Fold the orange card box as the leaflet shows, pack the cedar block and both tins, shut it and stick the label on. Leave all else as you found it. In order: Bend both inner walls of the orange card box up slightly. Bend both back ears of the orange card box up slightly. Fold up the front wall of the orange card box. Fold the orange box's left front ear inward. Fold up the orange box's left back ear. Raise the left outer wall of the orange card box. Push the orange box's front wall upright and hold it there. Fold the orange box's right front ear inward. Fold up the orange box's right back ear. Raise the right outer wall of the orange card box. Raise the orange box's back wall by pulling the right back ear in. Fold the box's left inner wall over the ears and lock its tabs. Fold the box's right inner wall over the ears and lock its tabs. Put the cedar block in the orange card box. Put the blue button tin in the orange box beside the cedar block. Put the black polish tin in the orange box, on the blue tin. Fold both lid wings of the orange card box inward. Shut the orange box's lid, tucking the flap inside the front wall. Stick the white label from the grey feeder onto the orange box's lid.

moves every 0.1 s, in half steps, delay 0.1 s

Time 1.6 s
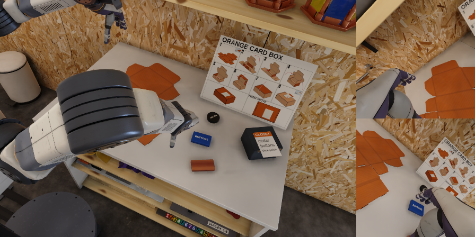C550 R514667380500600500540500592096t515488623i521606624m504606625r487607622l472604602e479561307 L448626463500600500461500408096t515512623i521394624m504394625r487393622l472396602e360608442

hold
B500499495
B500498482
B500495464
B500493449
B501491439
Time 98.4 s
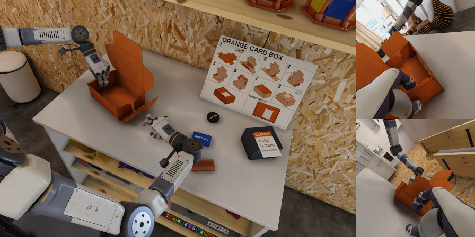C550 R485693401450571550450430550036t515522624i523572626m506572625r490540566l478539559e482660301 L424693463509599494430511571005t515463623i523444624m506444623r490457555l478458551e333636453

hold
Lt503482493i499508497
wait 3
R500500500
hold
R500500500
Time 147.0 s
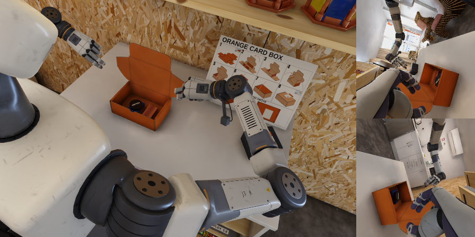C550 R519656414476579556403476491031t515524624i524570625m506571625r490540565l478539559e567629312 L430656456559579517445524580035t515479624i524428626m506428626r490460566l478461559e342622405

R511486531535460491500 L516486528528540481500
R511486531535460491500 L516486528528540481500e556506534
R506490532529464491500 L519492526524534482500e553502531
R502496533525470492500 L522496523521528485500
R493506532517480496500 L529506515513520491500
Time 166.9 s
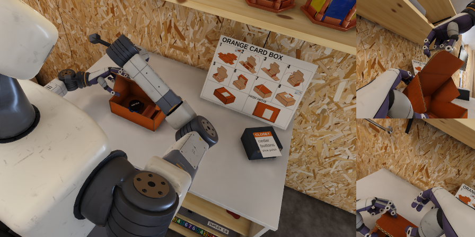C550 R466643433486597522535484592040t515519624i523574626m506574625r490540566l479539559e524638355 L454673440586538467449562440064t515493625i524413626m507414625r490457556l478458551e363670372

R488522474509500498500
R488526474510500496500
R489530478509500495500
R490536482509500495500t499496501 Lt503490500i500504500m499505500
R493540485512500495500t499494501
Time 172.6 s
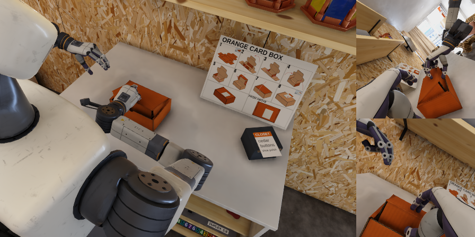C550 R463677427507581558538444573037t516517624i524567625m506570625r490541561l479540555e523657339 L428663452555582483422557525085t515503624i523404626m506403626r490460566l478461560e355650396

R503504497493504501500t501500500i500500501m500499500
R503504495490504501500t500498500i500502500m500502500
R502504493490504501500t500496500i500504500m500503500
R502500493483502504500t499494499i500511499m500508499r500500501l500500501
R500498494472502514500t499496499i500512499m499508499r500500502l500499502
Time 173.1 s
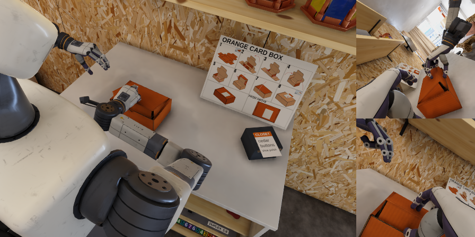C550 R463677425507585552540449576045t517514625i524572626m507575626r490541561l479540555e522658339 L428663452555582482422557525085t515503624i523404626m506403626r490460566l478461560e355650396

R500496497468502517500t499500500i499510499m499507499r500499503l500499503
R499496498466500519500i500503500m500502500r500499503e495490515
R499502496466500516500t499502501i500499501r500500502l500500502
R495510491466500516500m500497501r500500502
R494516490473500515500m500495500
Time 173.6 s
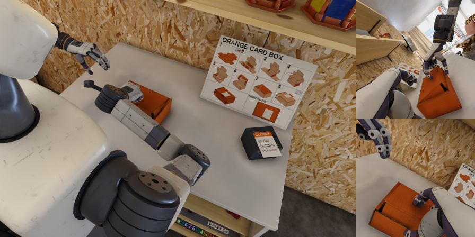C550 R462677422492597522547484587056t515513625i524581626m507585625r490540565l478539559e520656342 L428663452554582482422557525085t515503624i523404626m506403626r490460566l478461560e355650396

R495520491487500509500t500501500m500494500r500500501
R498522494m500494500
R499524496
R497520497m499496500
R499510498
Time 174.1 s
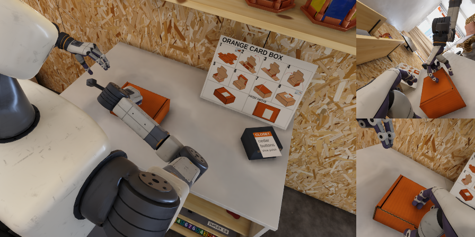C550 R461682421489598516547491588052t515513625i524581626m507580625r490540566l478539559e519658341 L428663452554582482422557525085t515503624i523404626m506403626r490460566l478461560e355650396

hold
hold
R500480500t500505500i500494500m500493500e504488510
R502454499t500501500i500499500m500499500
R511442498499498498500t500508499i500496499m500498499r500500499l501500499
R529450494500496497500t501514498i499493499m500494499r500500497l501500497
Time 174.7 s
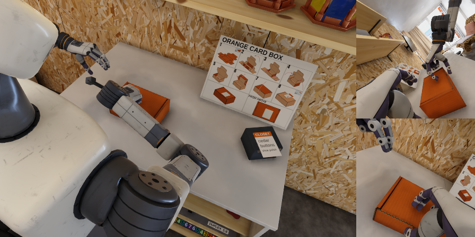C550 R461678420489598516547491588046t515516625i524577626m506576625r490540566l478539559e519656342 L428663452555582482422557525085t515503624i523404626m506403626r490460566l478461560e355650396

R568470487500494494500t500504500i500495500m500496500r500501500l501500501
R605488481501490492500t499502501i500496501m500496501r500500501e589486460
R622496476501488489500t499499500i501500500m500500501e602480444
R622498474501488489500t500508498i500496499m500496499r500500499l500500499e598478434
R624498472501488489500t500503499i500497499m500498499r500501500l500499500e593474425
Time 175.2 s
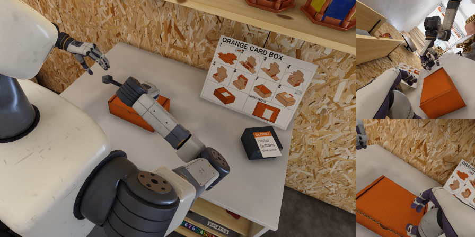C550 R485671416495599516539487591033t515524624i524571625m506572625r490540566l479539560e541651332 L428663452555582482422557525085t515503624i523404626m506403626r490460566l478461560e355650396

R620498473501486489500t500506499i499495500m500496499r500500499l500500498e585470421
R623498471501486489500t500499501i500501501m500500501r500500501l500500501e581464414
R620500465502488490500t500504500i500499500m500498500r500500499l500500499e573462408
R618500459503488492500t500495501i500502500m500501501r500500501l500500501e567458397
R614500452503486495500i500501500e561452390
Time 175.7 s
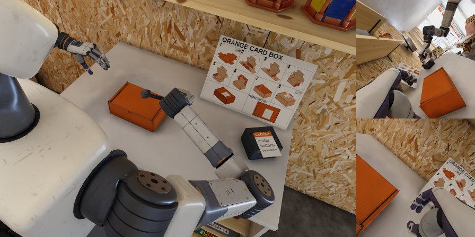C550 R518670407503598517526483595024t515530624i523568625m506568625r490540565l479539559e562641308 L428663452555582482422557524085t515503624i523404626m506403626r490460566l478461560e355650396

R612500443505484496500e553444381 L500500500
R612500437506484498500e542436377
R611500436506486500500e531428380
R610502434506486500500
R610504434507484499500
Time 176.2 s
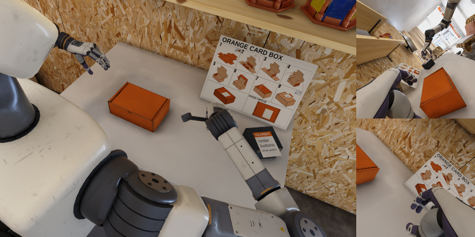C550 R545670393503598522513478597030t515525624i523569625m506569626r490540566l478539560e572628282 L428663452555582482422557525085t515503624i523404626m506403626r490460566l478461560e355650396

R605504438510484499500
R583504452513488500500
R553504467514492501500
R537506476511494501500
R536506477510494502500
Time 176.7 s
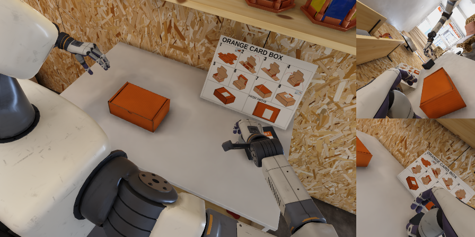C550 R568671380500595531502469595030t515525624i523569625m506569626r490540566l478539560e573612262 L428663452555582482422557525085t515503624i523404626m506403626r490460566l478461560e355650396

R537506476511494501500
R533506480511496501500
R527506482511498501500
R524506485511496501500
R524506485510496499500
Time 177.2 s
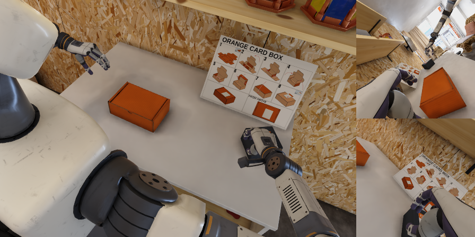C550 R578672374498591542499458591030t515525624i523569625m506569626r490540566l478539560e571609256 L428663452555582482422557525085t515503624i523404626m506403626r490460566l478461560e355650396

R522506486510496499500
R522504486511496501500
R524506485511496501500
R531506481514496501500
R550512470524492503500
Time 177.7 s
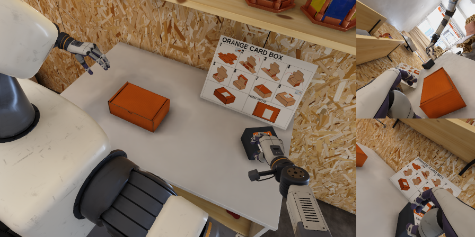C550 R584674370496587549496451587030t515525624i523569625m506569626r490540566l478539560e568614253 L428663452555582482422557525085t515503624i523404626m506403626r490460566l478461560e355650396

R570516456534490502500e460596487
R586520444541490502500e450622506
R589524441541490502500e453624541
R560520459528492502500e471584546
R521510487
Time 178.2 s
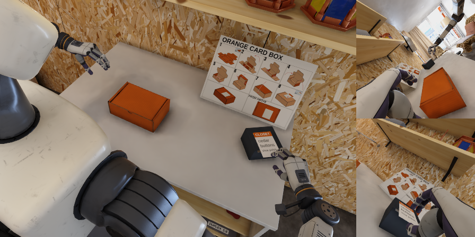C550 R602677359490568573491427567030t515525624i523569625m506569626r490540566l478539560e558639254 L428663452555582483422557525085t515503624i523404626m506403626r490460566l478461560e355650396

hold
hold
R497512518508500501500e490528525
R496526535515500503500e479554552
R493530543515500503500e475558563
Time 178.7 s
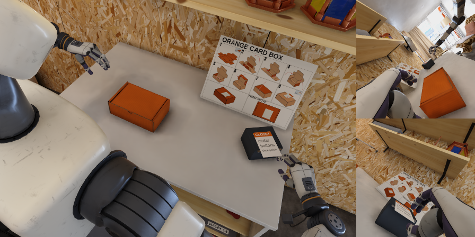C550 R605679358488563577490422562030t515525624i523569625m506569626r490540566l478539560e556645259 L428663452555582483422557525085t515503624i523404626m506403626r490460566l478461560e355650396

R493524541513500502500e480544560
R493516535508500501500e487530546
R495508531e492520533
R495504528e492516528
R497502527e489514528
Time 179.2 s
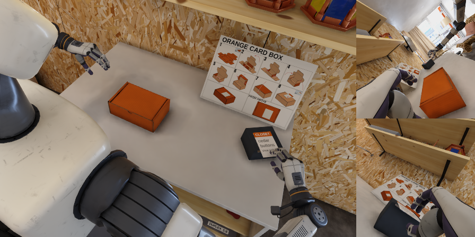C550 R603684369487554583491416554030t515525624i523569625m506569626r490540566l478539560e552656272 L428663452554582482422557525085t515503624i523404626m506403626r490460566l478461560e355650396

R496502517
R500500506
hold
hold
hold
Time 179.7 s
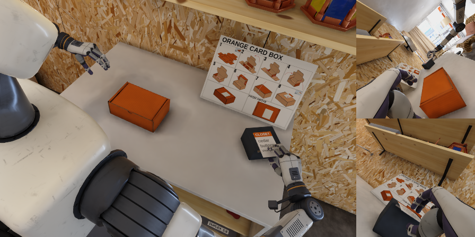C550 R603684372487555583491416554030t515525624i523569625m506569626r490540566l478539560e550658276 L428663452555582482422557525085t515503624i523404626m506403626r490460566l478461560e355650396

hold
Rt500505500i500495500m500495500
hold
Rt500505500i500495500m500494500
Rt500504500i500495500m500494500
Rt500504500i500495500m500494500
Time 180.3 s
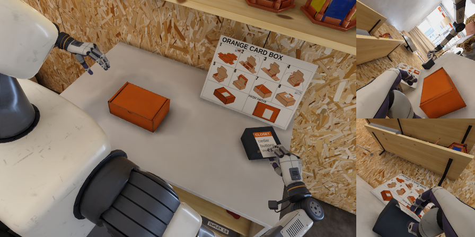C550 R603684372487555583491416554018t515530624i523563625m506562626r490540566l478539560e550658276 L428663452555582482422557525085t515503624i523404626m506403626r490460566l478461560e355650396

Rt500504500i500495500m500494500
Rt500504500i500495500m500494500
Rt500504500i500495500m500494500
Rt500504500i500495500m500494500
Rt500504500i500494500m500499499
